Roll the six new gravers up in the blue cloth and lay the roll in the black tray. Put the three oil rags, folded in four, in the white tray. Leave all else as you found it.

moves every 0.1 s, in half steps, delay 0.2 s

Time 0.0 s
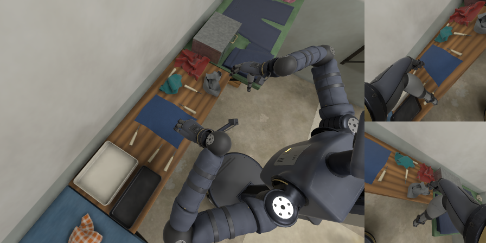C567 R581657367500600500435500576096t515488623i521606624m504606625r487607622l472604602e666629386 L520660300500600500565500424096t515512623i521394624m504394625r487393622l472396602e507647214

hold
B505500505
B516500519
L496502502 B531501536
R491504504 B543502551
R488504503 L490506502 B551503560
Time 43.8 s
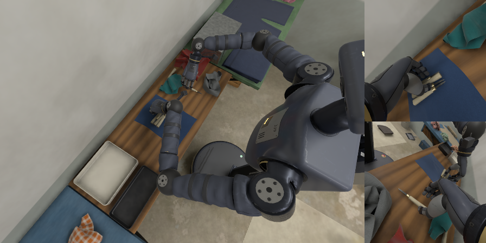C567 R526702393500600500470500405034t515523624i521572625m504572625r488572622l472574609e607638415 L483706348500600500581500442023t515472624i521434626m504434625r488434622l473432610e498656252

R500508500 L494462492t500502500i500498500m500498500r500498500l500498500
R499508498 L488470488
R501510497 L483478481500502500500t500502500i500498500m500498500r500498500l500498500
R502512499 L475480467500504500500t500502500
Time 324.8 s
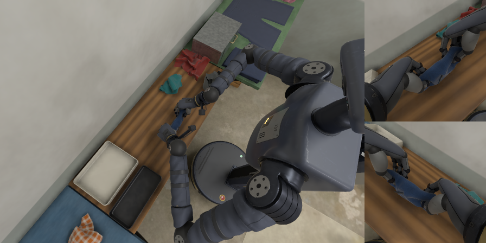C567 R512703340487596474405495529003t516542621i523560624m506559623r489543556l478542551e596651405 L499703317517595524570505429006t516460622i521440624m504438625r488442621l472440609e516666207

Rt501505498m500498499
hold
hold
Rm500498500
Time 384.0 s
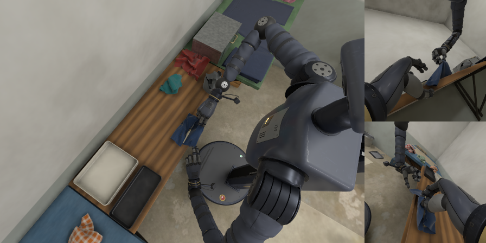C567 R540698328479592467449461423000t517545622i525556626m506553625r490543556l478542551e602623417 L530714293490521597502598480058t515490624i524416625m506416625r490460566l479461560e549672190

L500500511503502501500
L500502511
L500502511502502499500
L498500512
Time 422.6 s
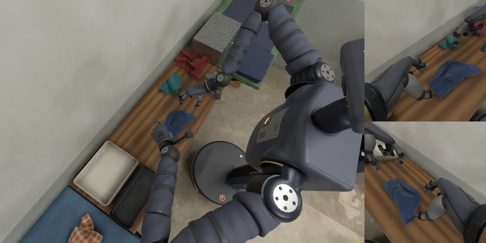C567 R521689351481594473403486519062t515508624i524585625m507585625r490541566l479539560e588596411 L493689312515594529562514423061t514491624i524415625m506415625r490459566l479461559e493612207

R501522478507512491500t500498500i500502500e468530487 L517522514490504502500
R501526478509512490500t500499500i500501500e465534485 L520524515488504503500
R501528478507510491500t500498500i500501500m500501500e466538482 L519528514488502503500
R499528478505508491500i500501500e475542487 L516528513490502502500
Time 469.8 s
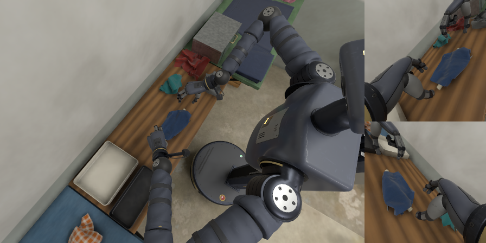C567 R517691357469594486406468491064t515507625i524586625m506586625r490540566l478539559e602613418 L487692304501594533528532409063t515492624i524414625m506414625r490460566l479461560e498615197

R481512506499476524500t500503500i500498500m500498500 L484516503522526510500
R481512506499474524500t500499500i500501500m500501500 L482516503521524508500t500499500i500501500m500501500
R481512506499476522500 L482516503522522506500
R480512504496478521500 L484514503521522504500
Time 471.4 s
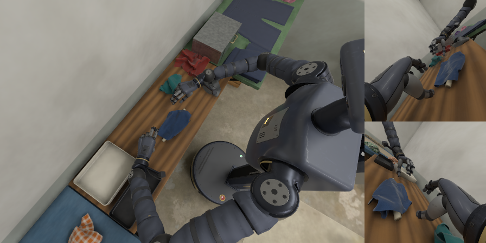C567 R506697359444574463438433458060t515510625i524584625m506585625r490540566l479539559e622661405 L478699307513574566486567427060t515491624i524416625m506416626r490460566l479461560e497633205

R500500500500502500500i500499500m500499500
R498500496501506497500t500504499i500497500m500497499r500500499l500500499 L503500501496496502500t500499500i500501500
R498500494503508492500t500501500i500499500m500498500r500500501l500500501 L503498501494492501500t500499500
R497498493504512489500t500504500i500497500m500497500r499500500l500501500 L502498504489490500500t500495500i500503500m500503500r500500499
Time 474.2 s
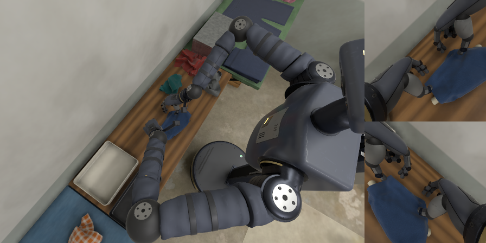C567 R497704346498598483404503529040t515519624i524574625m506574625r490540566l478539560e567611397 L482705319516598508559497419035t515478624i524428625m506428625r490460566l479461559e486612229

Lr500500501
R502504499 L500504500
R502508499 L500508500
R501510502 L501510502
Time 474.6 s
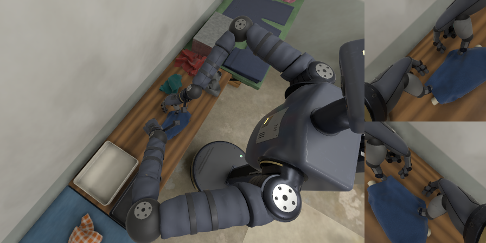C567 R497704346498599483404503529040t515519624i524574625m506574625r490540566l478539560e567611397 L481705320516598508559497419035t515478624i524428625m506428625r490460566l479461559e486612229

R500512500 L501510502
R500512500 L501510502
R500510500 L501510502
R500510500 L502512499
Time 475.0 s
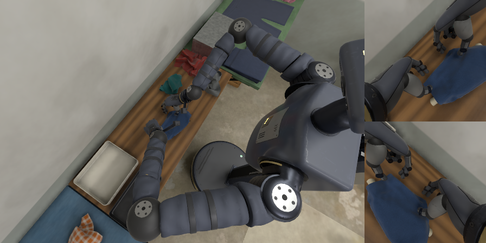C567 R497707346498598483404503529040t515519624i524574625m506574625r490540566l478539560e566613397 L482707320516598508559497419035t515478624i524428625m506428625r490460566l479461559e486614230

R500512500 L502510499
R500512500 L501510502
R502510499 L501510502
R500510500 L501510502
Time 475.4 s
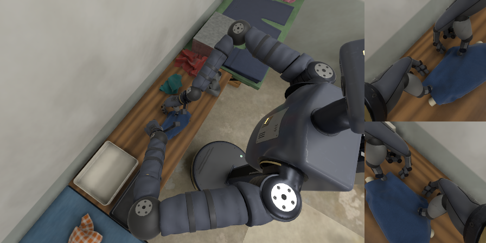C567 R497710346498599483404503529040t515519624i524574625m506574625r490540566l478539560e566615397 L482710320516598508559497419035t515478624i524428625m506428625r490460566l479461560e486616230

R501508502 L501506502
hold
hold
R500500500
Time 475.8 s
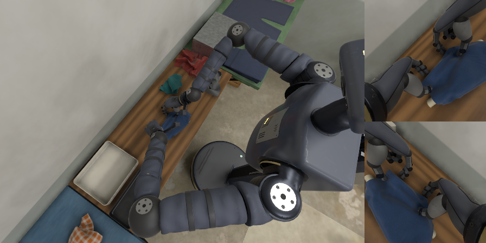C567 R497711346498599483404503529040t515519624i524574625m506574625r490540566l478539560e566617396 L482711320516598508559497419035t515478624i524428625m506428625r490460566l479461560e486618230

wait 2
Rt500502500i500498500m500498500 Lt500498500i500502500m501502500
Rt500504500l501500499 Lt500496500r500500499
Rt501511498i499495499m500495498r500501498l501500498 Lt500499500m500501500
Rt501516497i499492499m500492498r500500497l501500497
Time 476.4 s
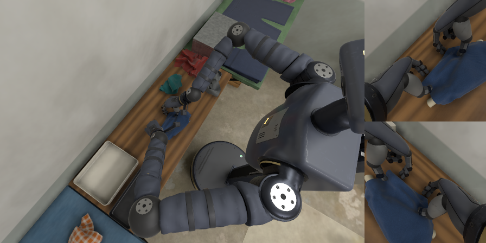C567 R497711346498599483404503529037t515521624i524573625m506573625r490540566l478539560e566617396 L482711320516598508559497419032t515477624i524429625m507430625r490460566l479461559e486618230

Rt499500500i500498500m500498500r500500501l500500501 Lt500499500i500502500m500502500
Rt499500501i500500501m500500501r500500501l500500501 L500500500t500496500
Rt500505499i500497500m500497500r500501499l500501499 Lt500499500
Ri500495499r500500497 Lt500496499i500503499m500502499
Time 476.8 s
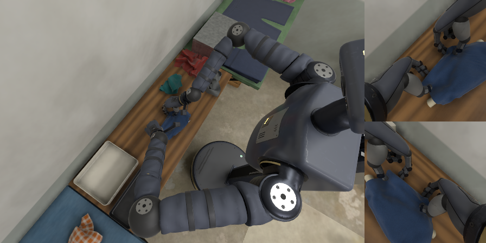C567 R497711346498599483404503529026t515528624i523568625m506568624r490540566l479539559e566617396 L482711320516598508559497419029t515475624i524431625m506431625r490460566l479461559e486618230

Rt501508498i500495499m500495499r500500497l501501497 Lt500499500i500502500m500501500
Rt500502500r500500497l501501498 Lt500496500i500502500m500502500
Rt500499501m500499500r500500497l501501498 Lt501489498i499505499m500505499r500499498l500500498
Rt499497502i500501501m500501501l500500498 Lt502480494i499510497m499510496r500500497
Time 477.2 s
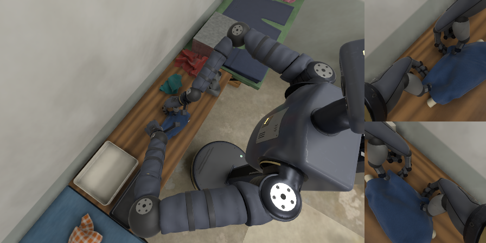C567 R497711346498599483404503529012t516536622i523563624m506563624r490540562l479540556e566617396 L482711320516598508559497419024t515473624i524434625m507433625r490460566l479461559e486618230

Ri500500501m500500501r500501498l500500498 Lt502481494i499510498m499510497r500500497l501500497
Rt500502500i500498500m500498500r500501498l500500498 Lt502487496i499508498r500500497
Rt500505498i500496499m500497499 Lt500497500r500500497l501499498
Rt501510497i500494498m500494498r500501498 Lt500495499i499505499m500503500r500500497l500500498
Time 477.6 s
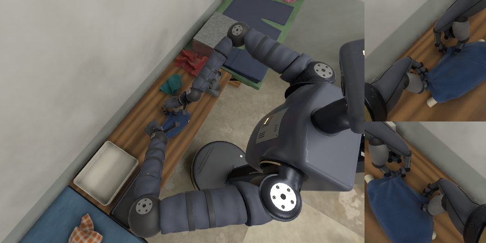C567 R497711346498599483404503529014t515534624i523563625m506563624r490541559l478541553e566617396 L482711320516598508559497419000t516455619i523442623m506443622r490460562l479461556e486618230

Rt501509497i500495499l500501499 Lt501494498i499506499m500504499r500500497l500500498
Rt501513495i499493498m500493498r500501498 Lt501492497i499507498m500505498l500500498
Rt501512495i499494498m500494498l500501499 Lt501491496i499508497m500506498r500499497l500499498
Ri499494498r500501499 Lt501490496i499509497l500499498
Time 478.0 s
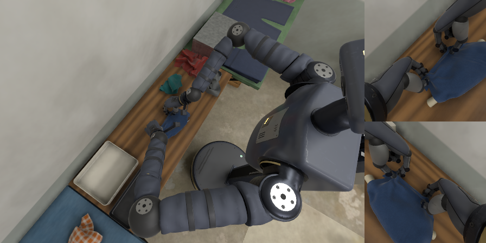C567 R497711346498599483404503529000t516543621i523557624m506557623r490542557l478542552e566617396 L482711320516598508559497419000t516455620i522442624m506444623r491460559l479460554e486618230

Rt501511496m499495498l500500499 Lm500506498l500499498
Ri499493498m499494498r500501499 Lt501489496r499499499
Rt501511496 Li499509497m500506498l500499499
Rt501512496i499492498m500494498 Lt501488495r499499499
Rt501512495m500494497 Li499510497m500507497r500498499
Rt501513495i498491497m500493497
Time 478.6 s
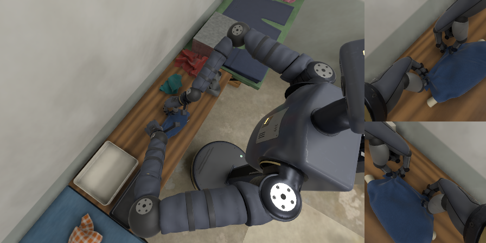C567 R497711346498599483404503529000t517544621i524557624m506556623r490543556l478542551e566617396 L482711320516598508559497419000t517455621i523443625m506445624r490458556l478458551e486618230

Lm499507497
Lt501487495
Rt501514494i499490497m499492497 Li498510497
Li497510496m500507497
Lt501487494i497511496
Rm500492496 Lt501486494m500508497
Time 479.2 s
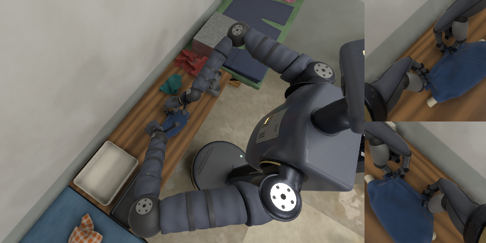C567 R497711346498599483404503529000t517544622i524556625m506555624r490543556l478542551e566617396 L482711320516598508559497419000t517455621i524443625m505446624r490457556l478458551e486618230

Ri497491496
Li498512496
R502494499t501515493 L502494499
R506484498 L506484498t501485494
R508476494 L508476494
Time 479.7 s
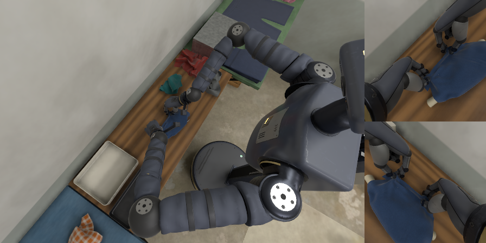C567 R497711346498598483404503529000t516544622i523556625m506555624r490543556l478542551e566616397 L482711320516598508559497419000t517456622i524444626m506447624r490457556l478458551e486617230

R510470493e502472504 L510470493i497512495m499508495
R510468493 L510470493t501484493
R512470493 L512470493
R514474492 L514474492m500508496
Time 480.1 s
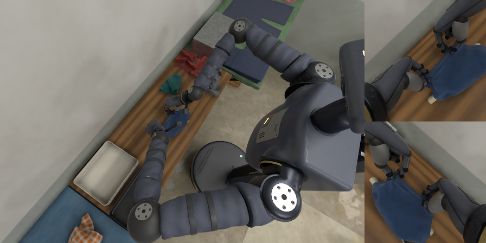C567 R499704345498599483404503529000t516544622i523556625m506555624r490543556l478542551e567611398 L484705319516598508559497419000t517455622i524443626m505447624r490457556l478458551e486614227

R514474492 L514476492
R515476489 L516476491
R517476488501500502500 L517476488501500502500
R519478488 L520478487503500501500
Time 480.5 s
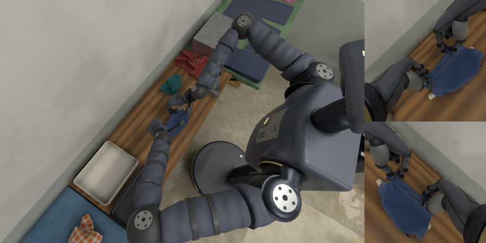C567 R502699343498599483404503529000t516544622i523556625m506555624r490543556l478542551e569608399 L487699317516598508559497419000t517455622i524443626m505447624r490457556l478458551e487611224

R521480489501500502500e506488504 L520480487503500501500e504492483
R522484486501500502500e503488503 L520482487
R522488486501500502500e503494503 L522486486503500501500
R522492486502500504500e504498505 L522492486
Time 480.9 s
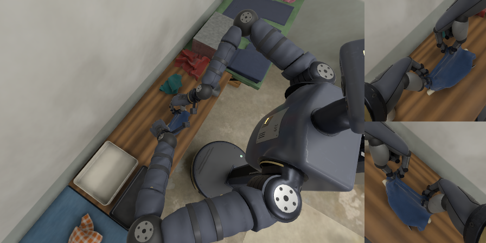C567 R507694340496599484404501529000t516544622i523556625m506555624r490543556l478542551e570605400 L492694314515598509559499419000t517455622i524443626m505447624r490457556l478458551e488609219

R524494485 L524496485503500501500
R528496484501500502500 L528496484
R531496480499500503500 L532496482503500501500
R531496480 L531496480
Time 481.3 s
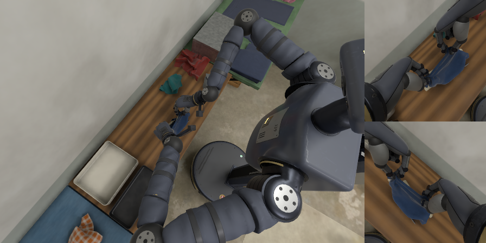C567 R513693336493599484404498529000t516544622i523556625m506555624r490543556l478542551e571606400 L498693311513598512559502419000t517455622i524443626m505447624r490457556l478458551e490611214

R530498483501500502500e497502497 L529498481501502502500
R522500486 L522498486501500502500
R515500489501500502500 L516498491
R508500494 L508500494
